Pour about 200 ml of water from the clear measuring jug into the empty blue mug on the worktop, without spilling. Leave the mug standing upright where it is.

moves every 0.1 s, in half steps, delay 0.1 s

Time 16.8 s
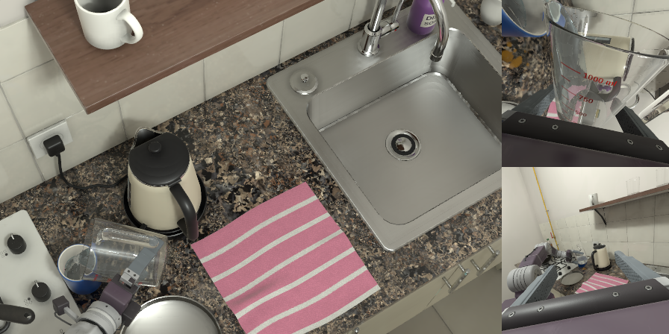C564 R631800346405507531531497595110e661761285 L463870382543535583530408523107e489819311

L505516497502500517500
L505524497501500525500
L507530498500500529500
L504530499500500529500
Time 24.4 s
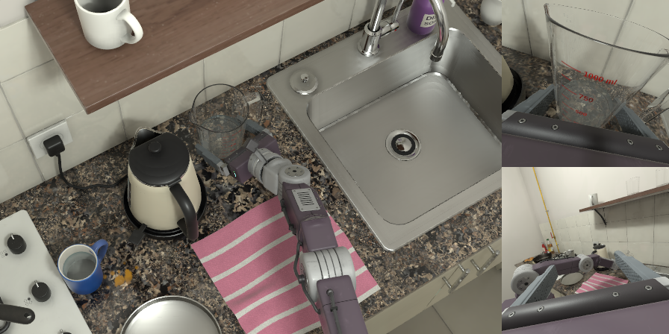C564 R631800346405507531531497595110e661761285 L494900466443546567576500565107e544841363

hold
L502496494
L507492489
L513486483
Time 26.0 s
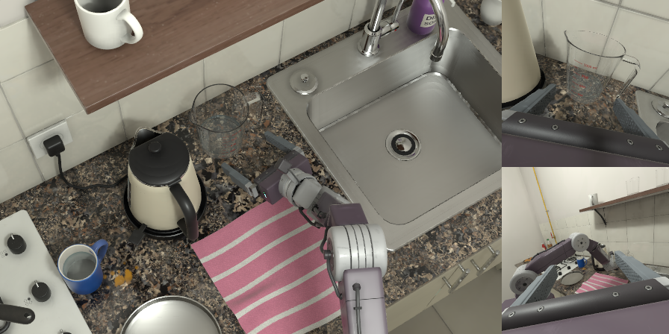C564 R631800346405507531530497595110e661761285 L509888448443546568576500565110e552807362

hold
hold
hold
hold
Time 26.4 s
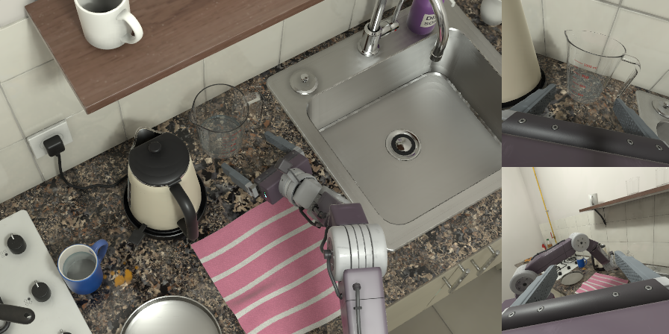C564 R631800346405507531531497595110e661761285 L509888448443546567576500565110e552807362

L499498498
hold
hold
hold
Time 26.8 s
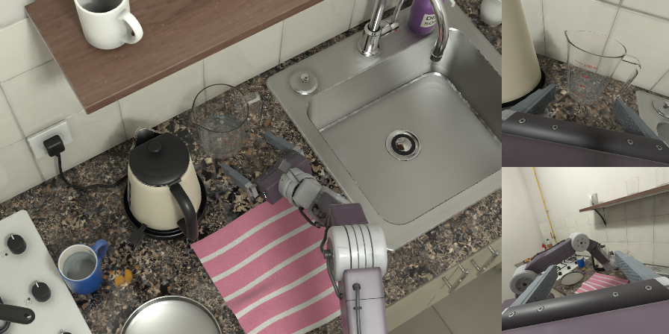C564 R631800346405507531531497595110e661761285 L509888448443546567576500565110e552807362

hold
hold
hold
hold
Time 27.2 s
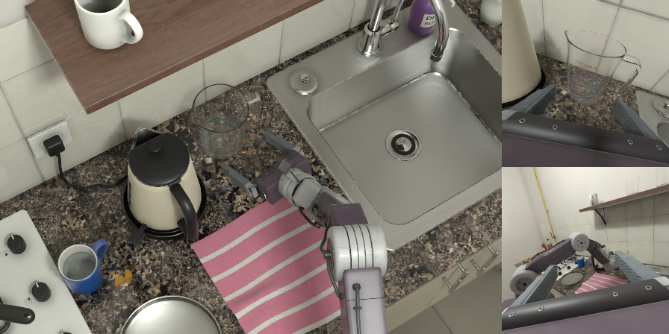C564 R631800346405507531531497595110e661761285 L509888448443546567576500565110e552807362

hold
hold
hold
hold
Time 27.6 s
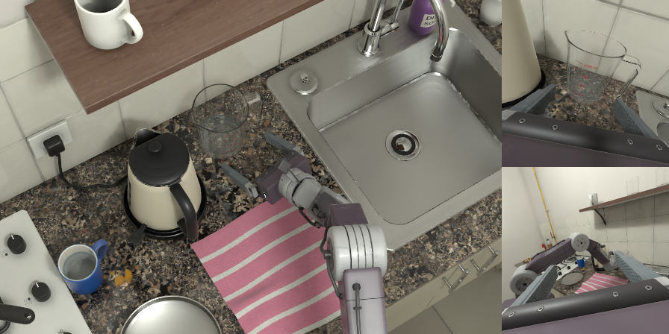C564 R631800346405507531531497595110e661761285 L509888448443546567576500565110e552807362

hold
hold
hold
hold
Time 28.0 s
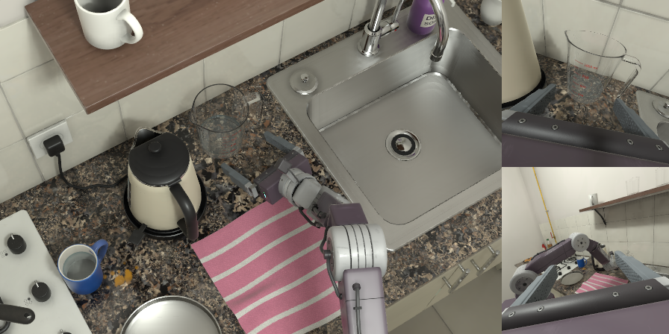C564 R631800346405507531531497595110e661761285 L509888448443546567576500565110e552807362

done
